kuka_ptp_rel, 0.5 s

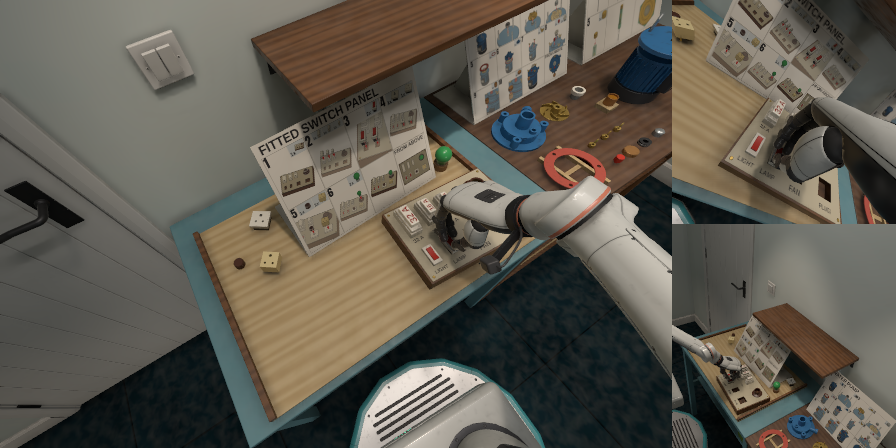R joints 39 -15 133 27 43 -77, 449 -183 88, 0 -1 -100, 100 1 0, 7, tips 22 54 175, 33 82 177, 9 81 177, -14 57 93, -31 56 83. Torso joints 370. Base. Camera 262 146 701, 49 -17 -85, -46 -89 -9

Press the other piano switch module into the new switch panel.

PTP_REL {A1 -0.07, A2 1.59, A3 1.55, A4 3.55, A5 -2.85, A6 -2.57}
GRIP(17.4)
SET_thumb({thumb_x 0.6, thumb_y -1.3, thumb_z 1.2})
SET_middle({middle_x -0.5, middle_y 3.3, middle_z 1.5})
